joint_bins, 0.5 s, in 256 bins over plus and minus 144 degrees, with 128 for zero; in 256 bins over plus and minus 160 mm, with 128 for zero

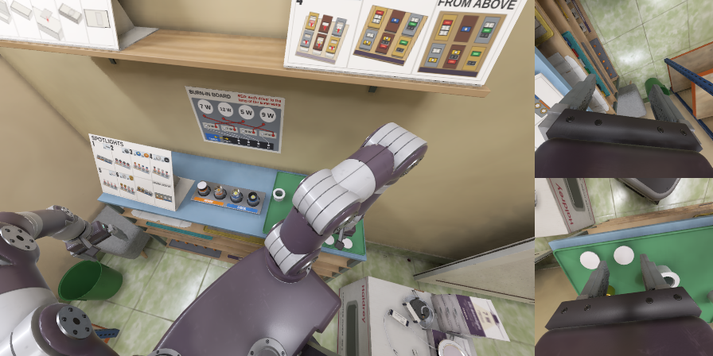R joints 99 20 44 116 -27 0 -19, 22 -432 67, 0 1 -100, 80 60 0, 55. L joints 5 44 19 74 0 43 -5, 536 228 130, 0 0 -100, 0 100 0, 94. Torso joints 751. Base. Head -42 53. Camera -4 -51 819, 45 -41 -80, -67 -74 0

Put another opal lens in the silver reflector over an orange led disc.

128 127 141 116 128 128 129 150 128 128 128 128 128 128 128 255 128 128 128 128 128 128
